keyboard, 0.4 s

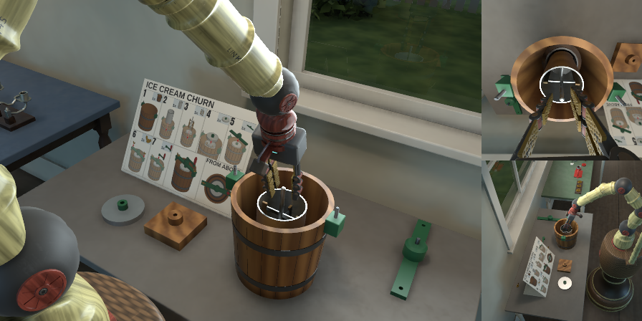R 104 566 728, 15 95 28, -88 1 47, 40. Base. Camera 809, 1 56 83, 100 -2 0

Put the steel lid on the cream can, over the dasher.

> a55 r47 w20 e2 z12
